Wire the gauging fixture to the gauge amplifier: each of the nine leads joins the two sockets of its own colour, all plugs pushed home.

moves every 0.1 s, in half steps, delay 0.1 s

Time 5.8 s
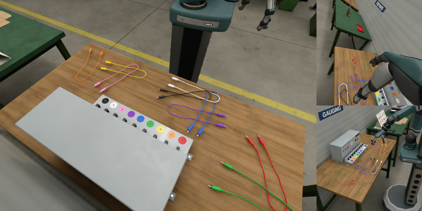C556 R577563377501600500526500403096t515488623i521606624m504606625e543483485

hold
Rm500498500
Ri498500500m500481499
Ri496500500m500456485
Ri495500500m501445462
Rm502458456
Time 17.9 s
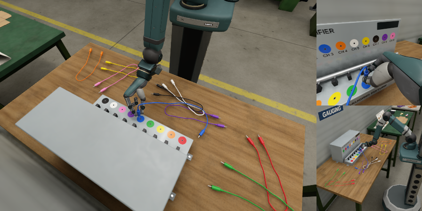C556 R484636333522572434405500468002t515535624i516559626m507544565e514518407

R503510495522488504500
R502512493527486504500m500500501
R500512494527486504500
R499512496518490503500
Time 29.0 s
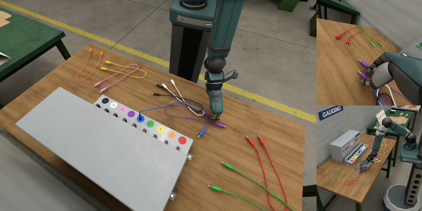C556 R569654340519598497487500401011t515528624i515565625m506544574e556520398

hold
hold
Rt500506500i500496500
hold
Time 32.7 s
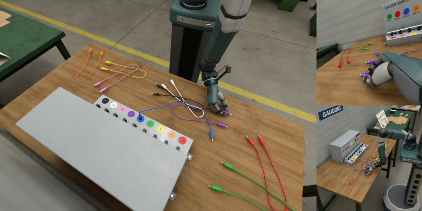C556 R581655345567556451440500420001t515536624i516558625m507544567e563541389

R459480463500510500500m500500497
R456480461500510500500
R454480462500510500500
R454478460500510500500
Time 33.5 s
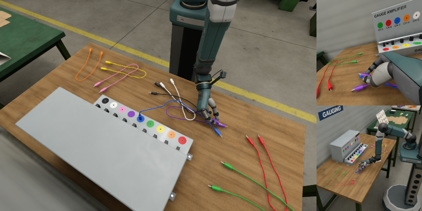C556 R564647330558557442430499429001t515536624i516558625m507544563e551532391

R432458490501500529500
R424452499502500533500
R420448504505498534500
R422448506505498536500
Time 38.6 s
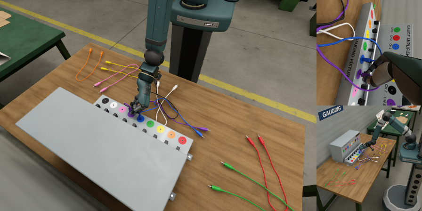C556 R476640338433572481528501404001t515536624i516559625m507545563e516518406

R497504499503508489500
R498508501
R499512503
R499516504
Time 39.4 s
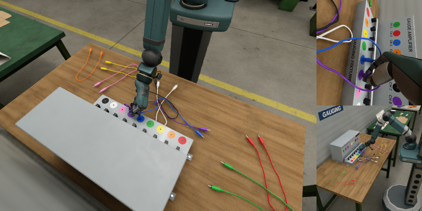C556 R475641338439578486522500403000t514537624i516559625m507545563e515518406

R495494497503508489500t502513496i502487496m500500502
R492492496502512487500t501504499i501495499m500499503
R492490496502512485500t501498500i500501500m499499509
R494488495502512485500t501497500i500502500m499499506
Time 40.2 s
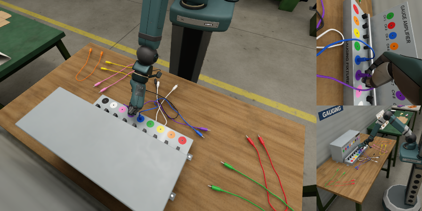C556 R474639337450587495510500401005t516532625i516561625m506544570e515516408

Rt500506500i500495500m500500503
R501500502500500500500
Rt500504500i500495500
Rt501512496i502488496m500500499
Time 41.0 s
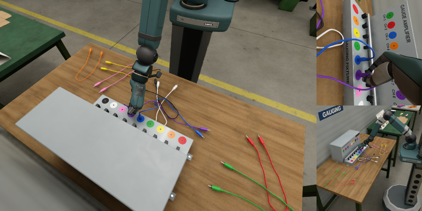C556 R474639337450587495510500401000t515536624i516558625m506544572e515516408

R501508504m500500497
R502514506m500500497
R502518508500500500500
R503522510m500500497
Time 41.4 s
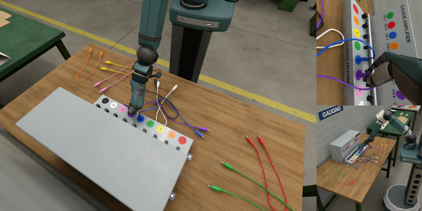C556 R474639337450586495510500401000t514536624i516558625m506544569e515516408

R503524510
R501524510
R499526511m500500497
R498528507
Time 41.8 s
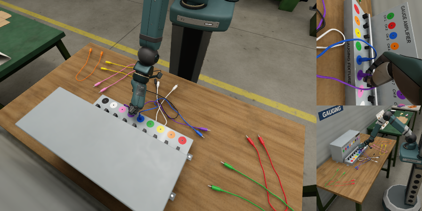C556 R475640338449586493510498401000t512537624i516558625m507544566e515517407

R497528505
hold
hold
R498518507
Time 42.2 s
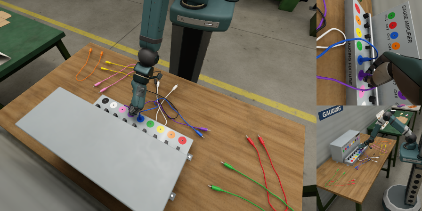C556 R475641337449586493510498401000t513537624i516558625m507544564e515518407

R500516506
R501518508
R501524510
R499524509
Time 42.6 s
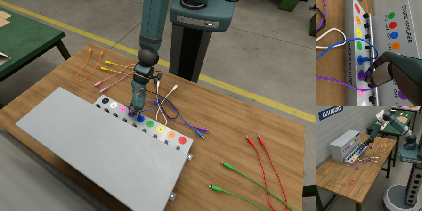C556 R475641337449586493510498401000t513537624i516558625m507544564e515517407

R498524507
R497524505
R499522504
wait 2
R499512503t503517494i503483494
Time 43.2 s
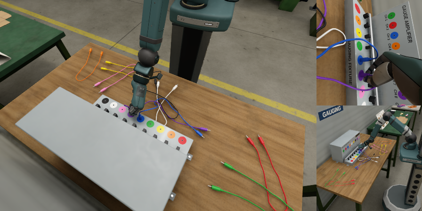C556 R475641337449586493510498401000t512537624i516558625m507544563e515518407

R500502500t501500500i500499500
R500502500t500498500i500502500
R500502500t500496500i500504500
R505496503502498499500t501493500i500506500m500500502
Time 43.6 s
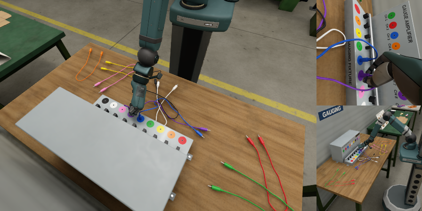C556 R475641337450586494510499401002t512535624i516560626m507544563e515517407

R513486502t501498500i499502500m500499505
R521474506500496500500t502492500i500507500m500499504
R526466511i500505500m500498504
R527452519m500499504
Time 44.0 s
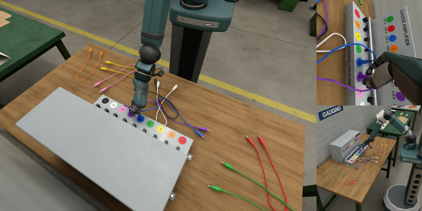C556 R478637338450586494512500401012t514528624i515566626m507543568e517514409

R524442528500498500500t501498500
R518446530
R514458525m500500502
R507478515
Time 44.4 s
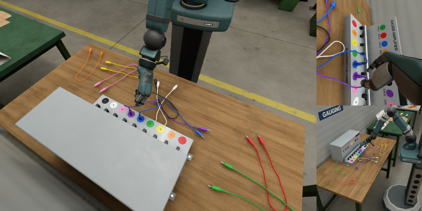C556 R483627343450586493513500401016t515525624i515569626m507542571e521505416

R502492506m500501502
hold
hold
R509500495498502494500t500504500i499496500m499501501
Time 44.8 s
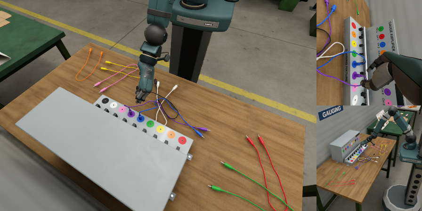C556 R483625345450586493513500401016t515525624i515569626m507543573e523502418

R522500489494506489500t501508499i501491498m500501500
R536500480493510483500t500503500i500497499m500501501
R549500476490512480500t501510498i502489497m500500499
R556498472488514476500t499498501i499502501m500500501
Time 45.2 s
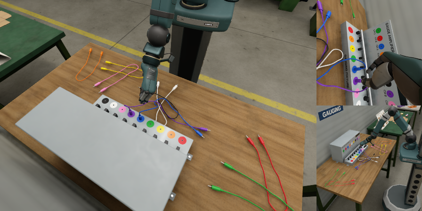C556 R487625343456589493509496400008t516530624i516563625m507544573e524502417

R562498470487516473500
R564498469488518470500
R566500469488516470500t500498500
R566500469489516472500
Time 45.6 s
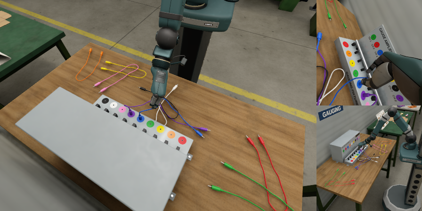C556 R502625336474596489494487401011t515529625i515564625m507544574e528502416

R564500469490516469500
R564498469490518469500
R564500469490516469500
R564502469491516471500
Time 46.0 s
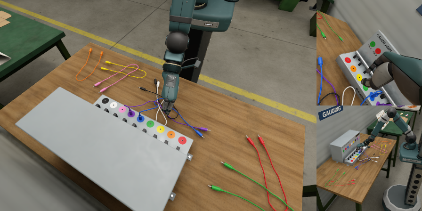C556 R515625329493598484479482404011t515528624i515565626m507544574e532503413

R564504469492516469500
R564508469494518468500
R562514472494518468500
R561522472495518470500
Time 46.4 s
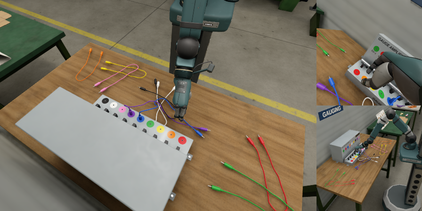C556 R529626323512597478463484408011t515528624i515565626m507544574e537506410

R559528473495518470500
R551536475494520468500
R544542480494520468500
R530546488495520472500
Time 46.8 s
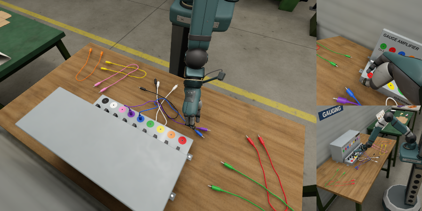C556 R540632317530591472448491415011t515528624i515565626m507544574e541511404

R519546494496520474500
R508538498497518478500
R502530499497514484500
R500518500
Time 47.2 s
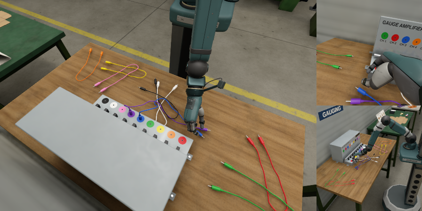C556 R544640316541584465436499423011t515528624i515565626m507544574e542519398

R498506501499502498500
R498500501
hold
hold
R504512505
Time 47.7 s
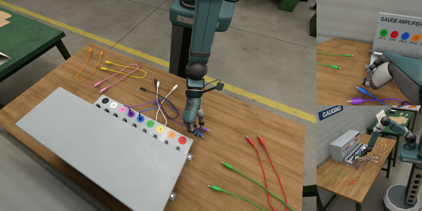C556 R544642316542583464435500424011t515528624i515565626m507544574e542521397

R507526510
R509540514500498500500
R509544514
R507542510
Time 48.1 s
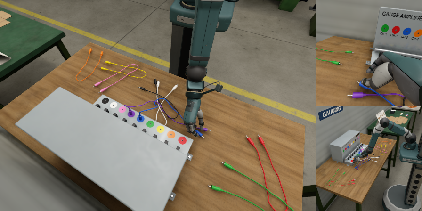C556 R546648318542583464436500424011t515528624i515565626m507544574e542524395

R504536505
R503528501
R500520500
R500510500
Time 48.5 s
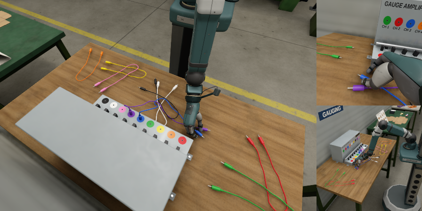C556 R547655319542583464436500423011t515528624i515565626m507544574e542530392

hold
Rt500505500i501494500
hold
hold
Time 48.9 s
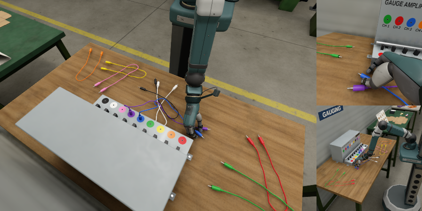C556 R547655319542583464436500423008t516530624i516562626m507544574e542531391

Rt499505500i500494500
Rt499505500i500495500
Rt499501500i500498500
R499502498499502498500t499502499i500497499m500500498
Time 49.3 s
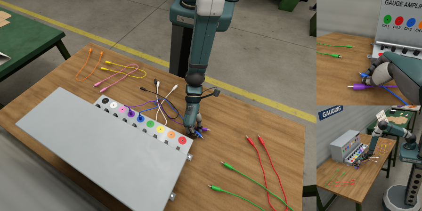C556 R547655319542583464436500423003t516533625i516558626m507544574e542531392

R496504495494508494500m500500497
R493506490487514485500
R492508488482516483500m500500498
R492508488481516481500
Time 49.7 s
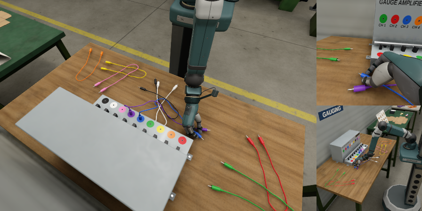C556 R546655317545578457431500428003t516532625i516557626m507544572e542532391

R493508490481516481500
R493508492479514481500
R494508495478512482500
R496508499478512482500
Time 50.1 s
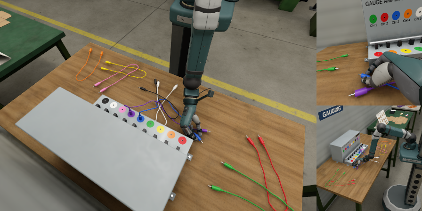C556 R545656315549565442424500435003t516532625i516557626m507544571e541538389

R497506499486508488500
R497504499
hold
hold
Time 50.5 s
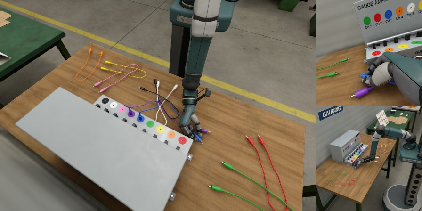C556 R545656315551556435421500439003t516532625i516557626m507544571e541543387

Rt500508498i501496498m500500499
R497500499t500512496i502491496m500500497
R495492497t500515495i502489495
R493480498500502500500m500500497
R491466499501504496500t500509497i501492497m500500497
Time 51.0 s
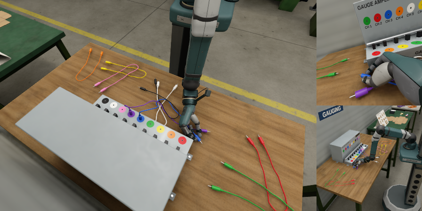C556 R545656315551556435421500439001t516534624i516557625m507544569e541543387

R489454499503506491500t501505499i501495499m500500497
R487444498506510486500
R485438498507512481500i501494498
R483434499508514479500
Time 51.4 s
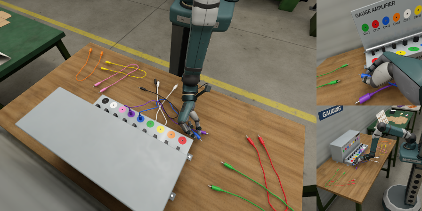C556 R542647314551554434419506442002t515534624i516557626m507544565e540534390

R482432502509516476500
R479430500509518474500
R480428502509518474500
R480426502509518476500
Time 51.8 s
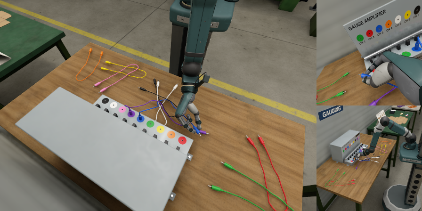C556 R539633314552549430415524453002t515534624i516557625m507544565e539520397

R480424502509520476500t501507498
R477426501509520476500t501506499
R475430502507520477500
R467440502507522477500
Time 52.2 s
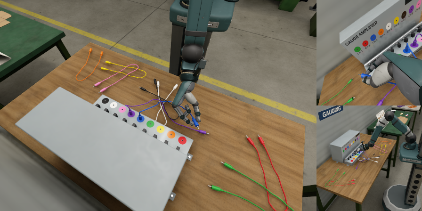C556 R534617315550545426415541467002t515534624i516557625m507544565e539508408

R459454503507526477500
R446470502507528477500
R436484503508530479500
R428494504508530479500
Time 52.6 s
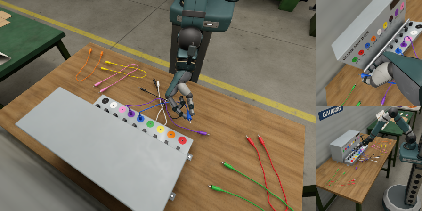C556 R526607315544541420419557484002t515534625i516557625m507544565e537501415

R423500503508532479500
R427506500505532477500
R432510498506532479500t502507498
R443520491506528479500t502508497i501493498m500501499
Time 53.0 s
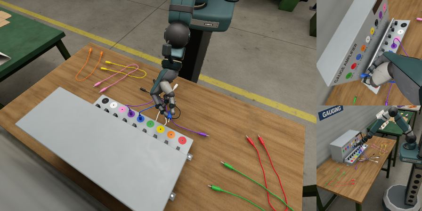C556 R511607315531539413428569505002t515534625i516557625m507544565e533501416

R453528483507526481500t502506498i501495499
R466538477505522484500i501493498
R477540474504516486500t501504499i500493498
R485534478501510491500m500499501
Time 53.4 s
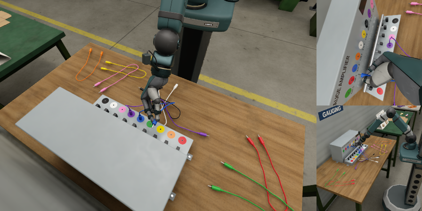C556 R501612312521539410441578520002t516535624i516558626m507545564e529506411

R489524485501506496500
R494512494t501505499i501494498
hold
R500500500
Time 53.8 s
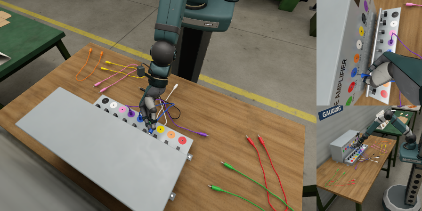C556 R499618308517539410445580524002t516534624i516557626m507544565e527511407

hold
hold
R495500491495504497500
R491502484492508496500
R490504482494508495500
